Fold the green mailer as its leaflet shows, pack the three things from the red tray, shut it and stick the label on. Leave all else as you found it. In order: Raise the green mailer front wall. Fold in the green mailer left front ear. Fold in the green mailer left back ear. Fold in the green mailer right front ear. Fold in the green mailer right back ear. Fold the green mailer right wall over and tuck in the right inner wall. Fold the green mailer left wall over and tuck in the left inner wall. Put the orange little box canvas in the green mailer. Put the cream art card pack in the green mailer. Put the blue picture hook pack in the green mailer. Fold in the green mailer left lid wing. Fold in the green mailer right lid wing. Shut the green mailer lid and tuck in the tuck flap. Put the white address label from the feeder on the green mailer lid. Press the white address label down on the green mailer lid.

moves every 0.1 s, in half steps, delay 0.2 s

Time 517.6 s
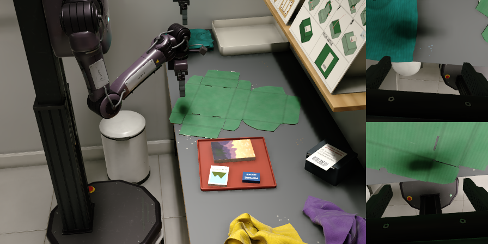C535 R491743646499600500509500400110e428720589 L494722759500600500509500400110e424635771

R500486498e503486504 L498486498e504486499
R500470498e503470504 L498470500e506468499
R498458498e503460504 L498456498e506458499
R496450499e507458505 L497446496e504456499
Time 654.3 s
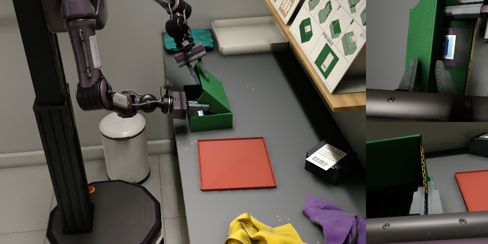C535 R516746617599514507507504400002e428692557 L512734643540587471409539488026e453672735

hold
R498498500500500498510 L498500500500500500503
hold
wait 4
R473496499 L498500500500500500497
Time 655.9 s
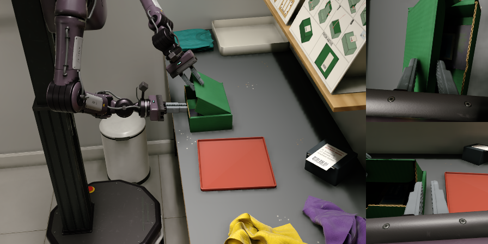C535 R497740607598511513515489402012e411686546 L507741642559576472420559490029e450671739

R528464452470482489500 L486536503504500465496
R524468467476486492500 L491526504503500473509
L494510503502500487500
R500496500 L496502503501500496490
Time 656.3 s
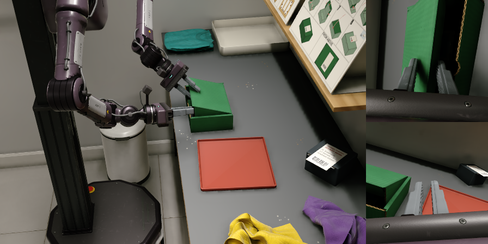C535 R503734595597509525526466410012e416675532 L505748641576559473437577491029e457671732

hold
L496500503
L496500503500500502505
L496500501
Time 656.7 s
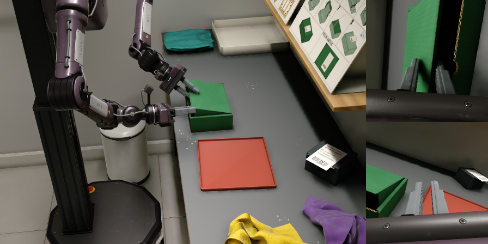C535 R503733594596509526527464411012e417673530 L505749642578556474440580492021e457672729

hold
hold
L498498502500500500497
hold
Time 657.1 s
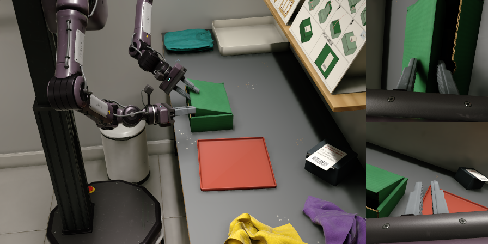C535 R503733594596509526527464411012e417673530 L505749642578557474439579492029e457672729

hold
L498498502500500498496
R498500502 L498498502500500498508
hold
hold
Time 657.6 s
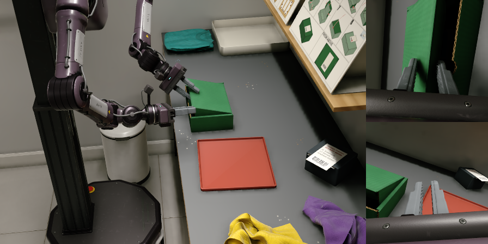C535 R503733594596509526527464411012e417673530 L505749642578557474440579492028e457672729

hold
hold
hold
R498498502498500500514 L498498502500500500509
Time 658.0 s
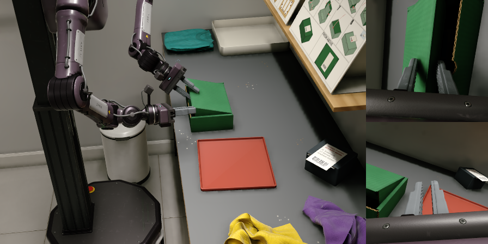C535 R503734594596509526527464411012e417673530 L505749642578557474440579492029e457672729

hold
hold
hold
hold
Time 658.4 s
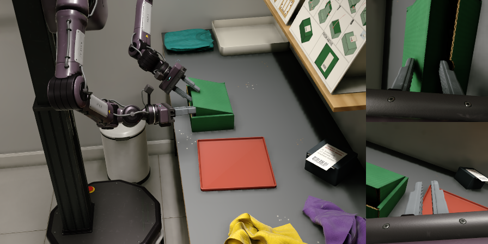C535 R503733595596509526527464411019e417673530 L505749642578557474440579492038e457672729

hold
R511486494493496497500 L500500500498502509500
R532462484480488493500 L499500496499504525500
R549444479474484491500 L495500495498506535500
R554440476470482489500 L489496496497504537500e478492537
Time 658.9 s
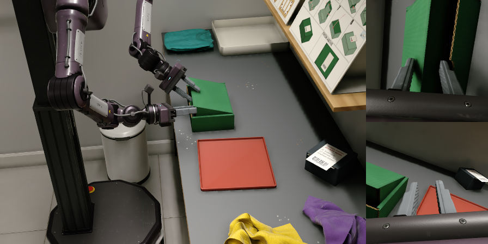C535 R504732594596509527528462412026e418672529 L505749642576559473438578492039e457672730

R552440476470482489500 L482494499497502537500e480500524
R550438476470482491500 L480492500497502537500e480508512
R549440477470482491500 L478492500497502537500e486512499
R550440476470482489500 L480494502497502539500e497512486
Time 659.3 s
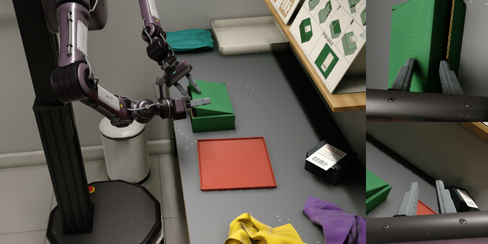C535 R516720588592509537535441427026e425658520 L503748641557576470419558492038e453670738

R550444476470482489500 L482498501497500539500e510510478
R550452476470482491500 L484504501497500539500
R548458475472482491500 L488510502497502539500
R544466475472482491500 L490516502497502537500
